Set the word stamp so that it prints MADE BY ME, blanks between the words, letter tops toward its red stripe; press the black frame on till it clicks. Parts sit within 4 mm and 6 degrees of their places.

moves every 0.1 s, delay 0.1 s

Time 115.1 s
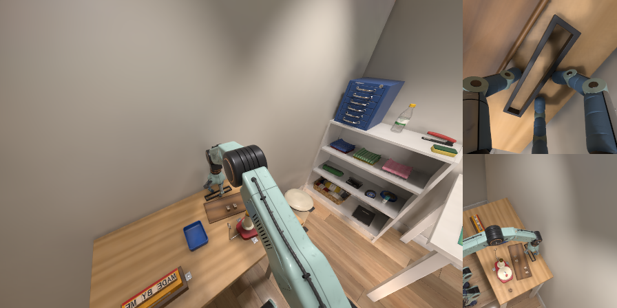C535 R481675407500600500448500585048t500462646i524514646m474515647e512570336

Rt500505500i500499500m502499500
Rt500501500i499499500m502499500
Rt500503499i495497498m506497498
Rt500507498i490494496m510494496
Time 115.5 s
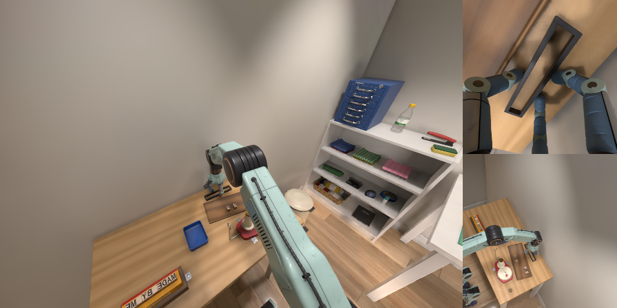C535 R481675407500600500448500585045t500464646i523514646m476514646e512570336

Rt500508498i489494496m511493496
Rt500509498i491494497
Rt500510497i493493497m505496498
Rt500511497i496493498m503495499
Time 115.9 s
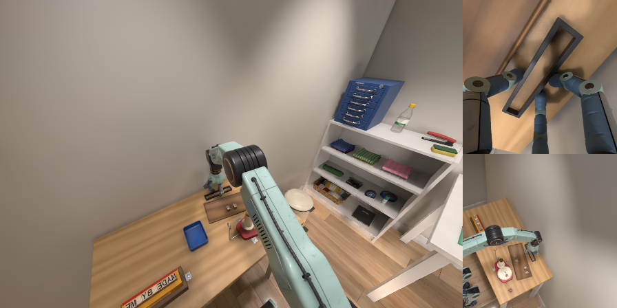C535 R481675407500600500448500585035t500465646i517512645m483511644e512570336

hold
R500498500
R500491500i496492497m503494498
R500481500
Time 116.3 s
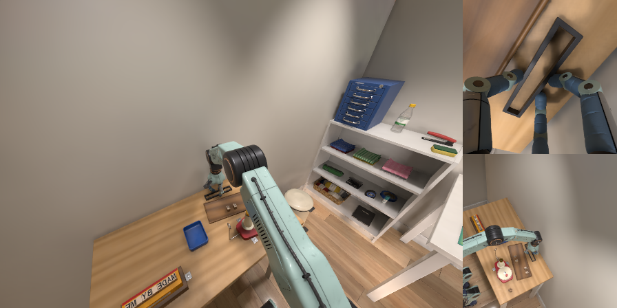C535 R481675407500600500448500585035t500466646i517512645m483512645e512569336

R500469498t500510498i497491498m503493498
R498460495
R494458485
R490462474
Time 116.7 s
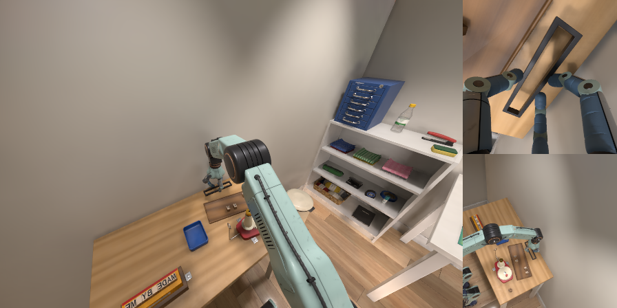C535 R480660405500600500448500586035t500465647i518511645m483511645e513559331

R486473463500499500500t500511497i497492497m501494499
R483486456
R482494453
R482499453499499499500
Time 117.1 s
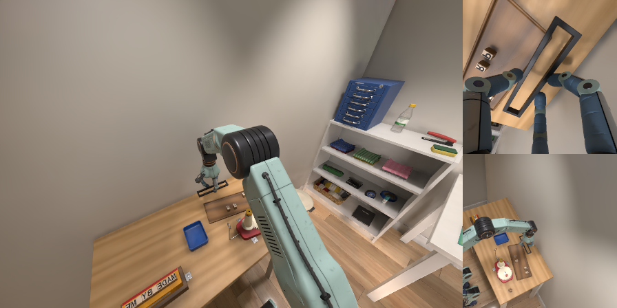C535 R474650388500600501447499585035t500465647i518511645m483511645e512545319

R482500453
R482500452i498492498m500494499
R482500453
R481500452499499501500
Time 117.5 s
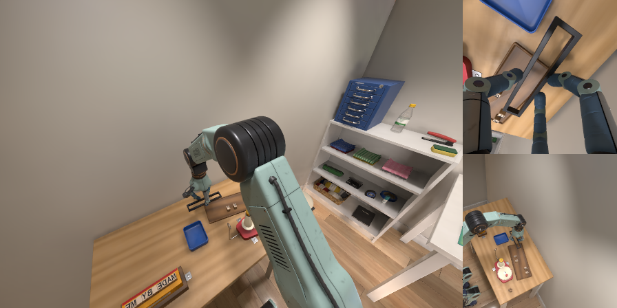C535 R466650367501600501447500585035t500465647i518511645m482510645e510537308

R482500453
R482500452
R482500453500499500500
R482500453
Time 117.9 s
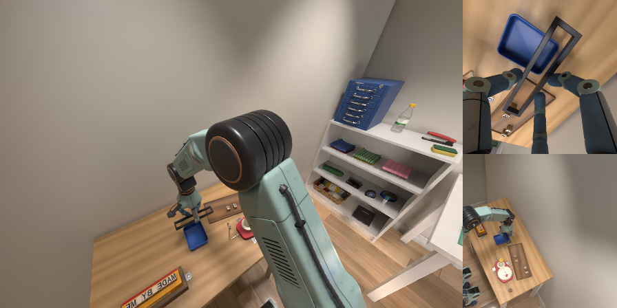C535 R459650346500600501446500584035t500465647i518511645m482510645e509532298

R482501453
R481500453499499500500
R481500453
R482500452
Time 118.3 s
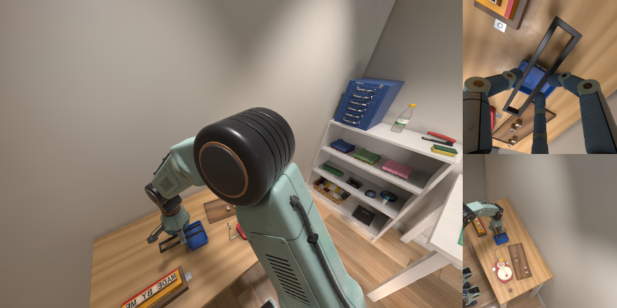C535 R451650325501600501445500583035t500465647i518511645m482510645e507529290

R482500453
R481501453
R482503454499499500500
R484505458
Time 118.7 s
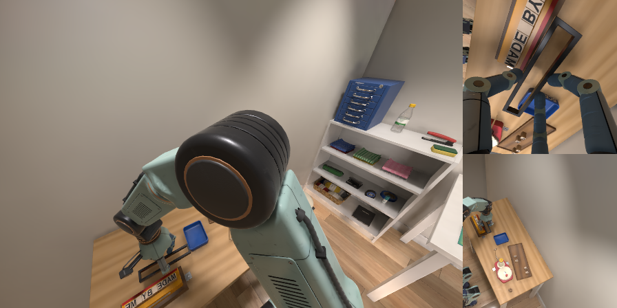C535 R443651304501600501444500583035t500465647i518511645m482510645e504529283

R487509467
R492512479
R496508490
hold
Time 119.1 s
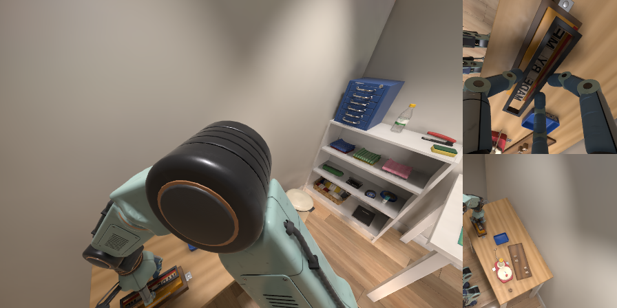C535 R438655291501600500444500583035t500465647i518511645m482510645e499530280

R500500500
hold
R500501501
R499503502
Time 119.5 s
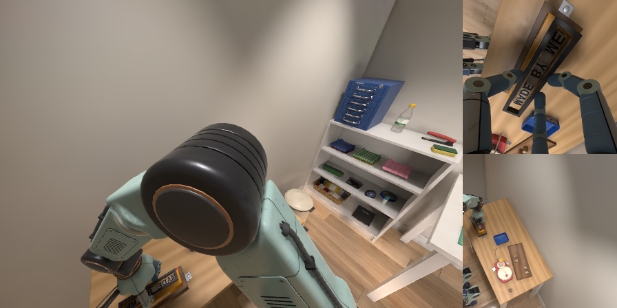C535 R438655291501600500444500583035t500465647i518511645m482510645e499531281

R499506503499499499500
R499508502499498498500
R499508501499498498500
R499508500
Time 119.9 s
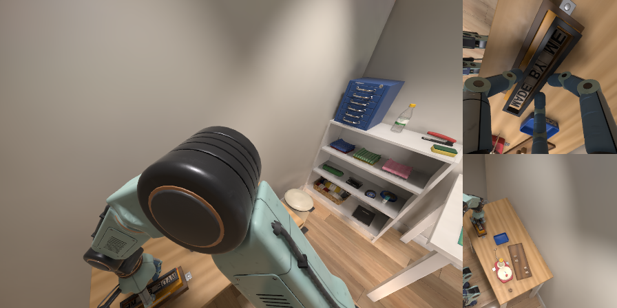C535 R438658292503600499442503582035t500465647i518511645m482510645e497533282

R500508500499500499500
R500507500
R500505501
R500503501
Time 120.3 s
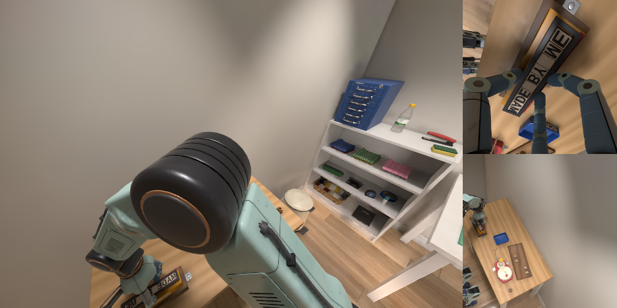C535 R438661292504600498442504582035t500464647i518510645m482510645e495534282

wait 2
Rt500506498i499496499m500497499
Rt500501500i500500501m500501500
Rt500498500i502501500m498501500
Rt500496500i504502500m496502500
Rt500490500i516509500m484509501
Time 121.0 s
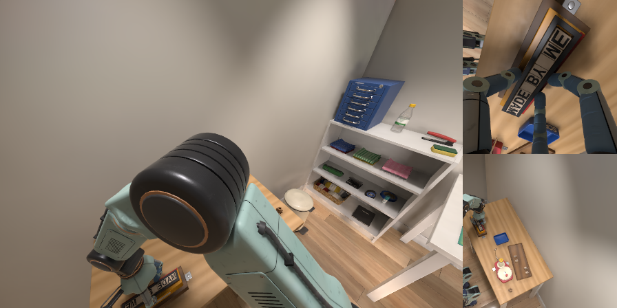C535 R438661292504600498442504582039t500461647i519511645m481511645e494535283

Rt500477499i529516500m474515501
Rt500480499i531518500m474515501
Rt500491500i525515500
Rt500501500i509505500
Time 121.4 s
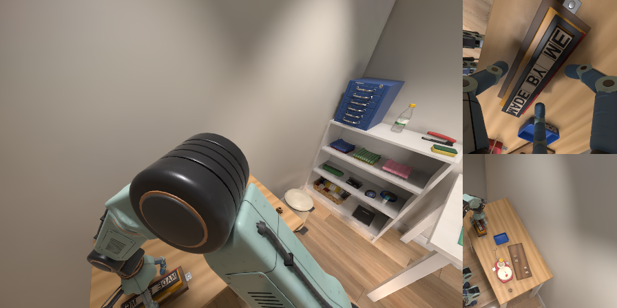C535 R438661292504600498442504582095t500441646i548528646m455526647e494535283

Ri500500501m496502500
R500499500
R500496500
R500493499
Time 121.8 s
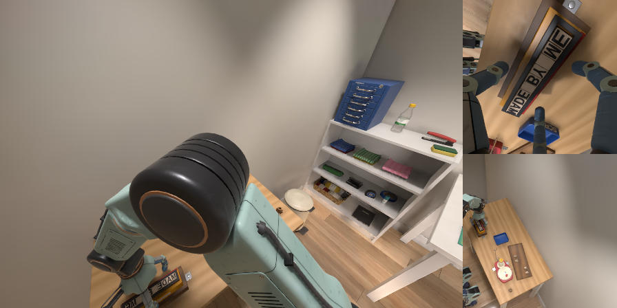C535 R438661292504600498442504582096t500444646i549528647m452528647e495534282

R500492499
R501492499500499500500
R503493498501497500500
R505495496501495500500
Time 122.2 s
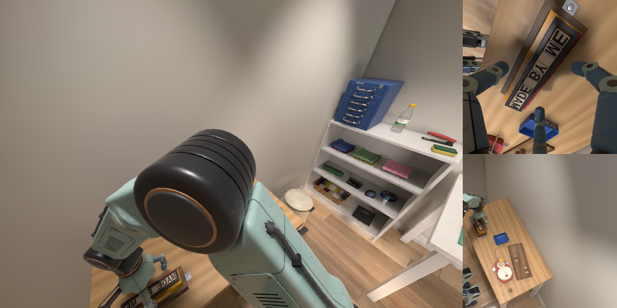C535 R438657291504600498441504580096t500444646i549528647m452528647e497532281

R505496495500493501500
R506498495500492501500
R507499495501491501500
R506499494501491501500
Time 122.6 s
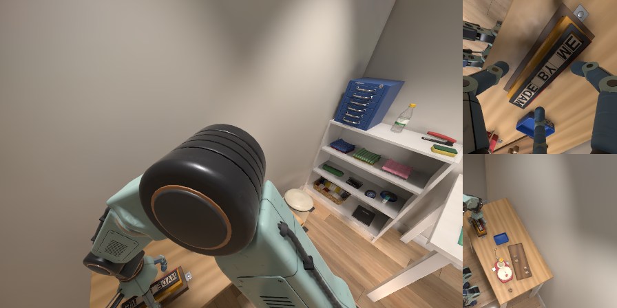C535 R441656289502600500431502573096t500444646i549528647m452528647e500530280

R507499494500491501500
R507500494500491501500
R506500494500491500500
R506500495500493500500
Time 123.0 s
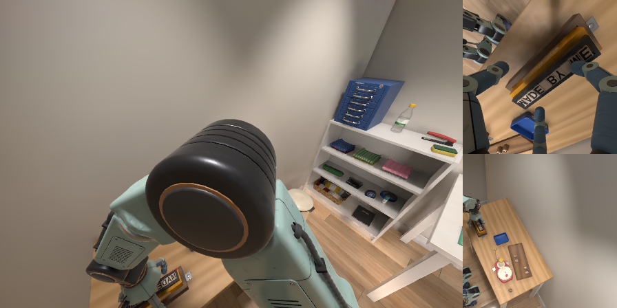C535 R444656286501600500422501562096t500444646i549528647m452528647e502529279

R506500495500494501500
R504499496500496501500
hold
hold
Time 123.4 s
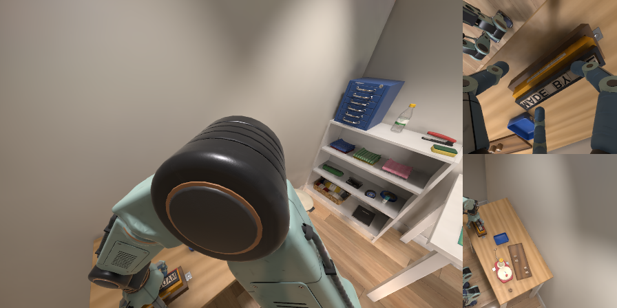C535 R445656285500600501418500558096t500444646i549528647m452528647e503527278

hold
R500503500
R500507500
R500508500
R499508500
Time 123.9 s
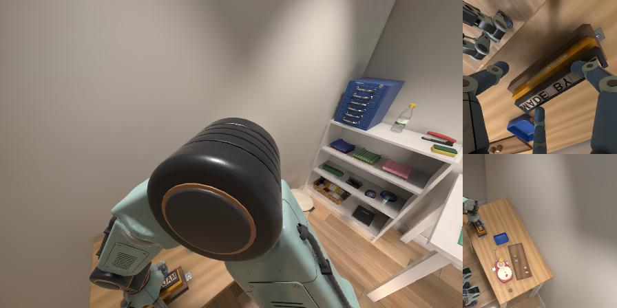C535 R445658285500600500418500558096t500444646i549528647m452528647e502528279

R500508500
R501510500
R500513500
R500515500i500501501m500501501
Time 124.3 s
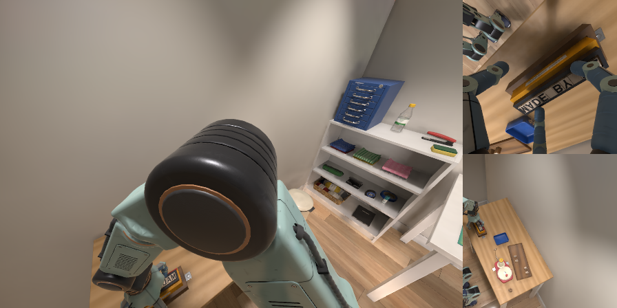C535 R444659285498600501418498558095t500444646i548526645m451526645e501529279

R501517500
R501518500i501503502
R501518500m501503502
Rm501503503
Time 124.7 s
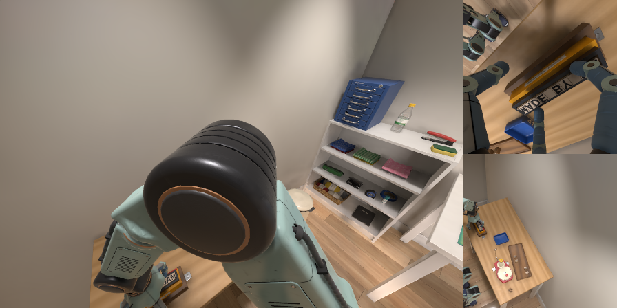C535 R444659285497600502418496558095t500444646i548526645m451526645e501529279

Ri501504503m501504503
hold
R501517500i501504504m501504503
R500510501i501505504m501504503
R500501501m501505503
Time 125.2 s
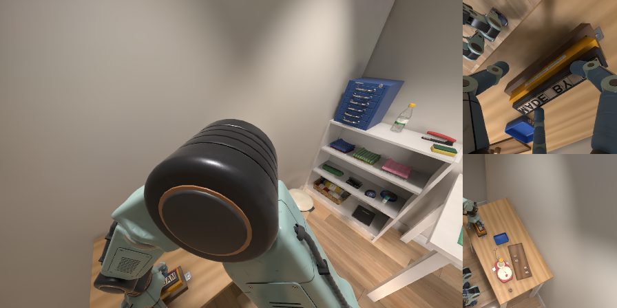C535 R444659285497600503418496558096t500444646i549527646m452527646e501528279

R500489500
R502475500m499503501
R507464499i499500499m499498499
R512461497i499497498m500497498
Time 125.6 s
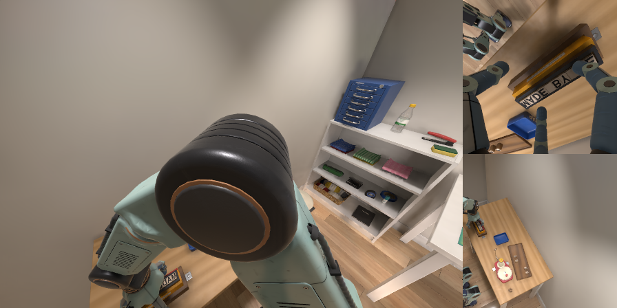C535 R446651285500600501418499558099t500444646i550531649m452532648e509524277

R515465496m500497498
R517470496
R516479497
R512485497
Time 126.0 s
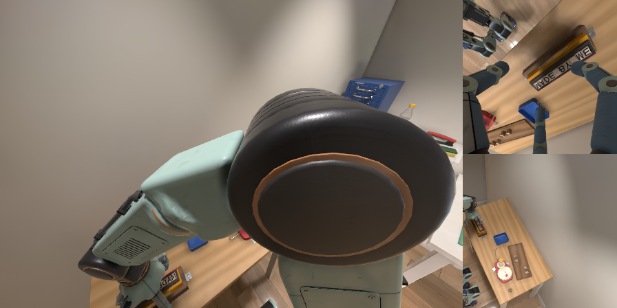C535 R453637284500600501418499558096t500444646i548528647m452528646e522519274

R506493498
hold
hold
hold
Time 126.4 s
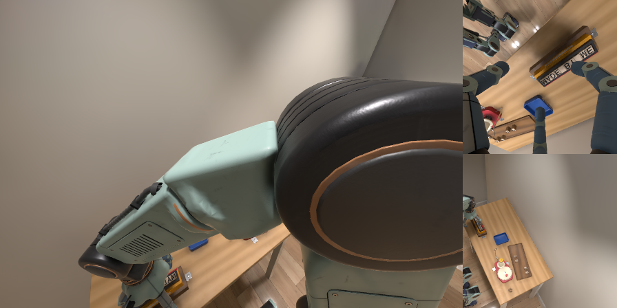C535 R455634283500600500418500558096t500444646i549528647m452528646e524518274

hold
hold
hold
hold
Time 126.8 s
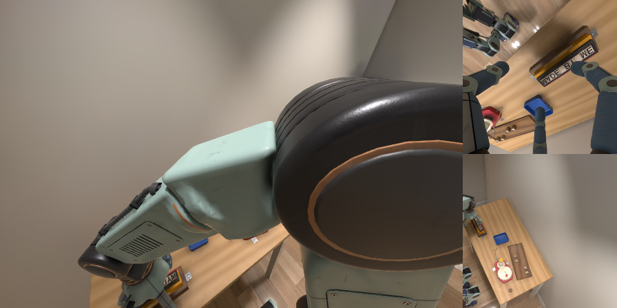C535 R455634283500600500418500558096t500444646i549528647m452528646e524518274

hold
hold
hold
hold
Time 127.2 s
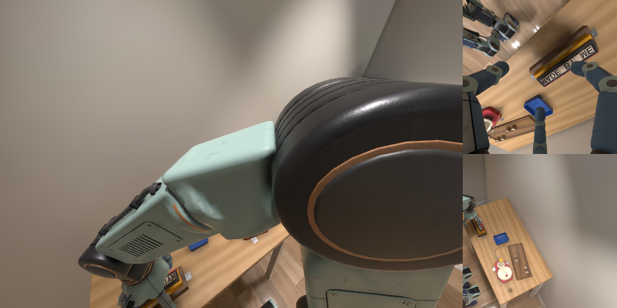C535 R455634283500600500418500558096t500444646i549528647m452528646e524518274

done
